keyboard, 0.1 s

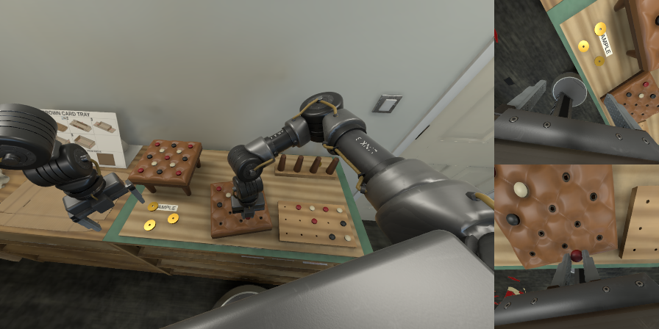R 3 626 290, 1 100 0, 99 -1 13, 22. L -367 462 223, 0 100 0, 71 0 70, 110. Base. Head -16 49. Camera 746, 0 75 66, 100 0 0

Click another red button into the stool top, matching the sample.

R> a23 r2 s1 x22
